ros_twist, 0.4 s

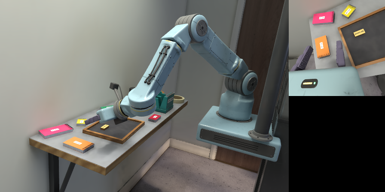R 474 496 899, 84 -9 -53, -13 -99 -4, 68. Camera 1 1165 1229, 41 -87 -28, -89 -45 9

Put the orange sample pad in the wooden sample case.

twist: {linear: {x: 0.069, y: 0.106, z: -0.093}, angular: {x: -0.10, y: 0.26, z: 0.29}}
gripper: {position: 0.068}
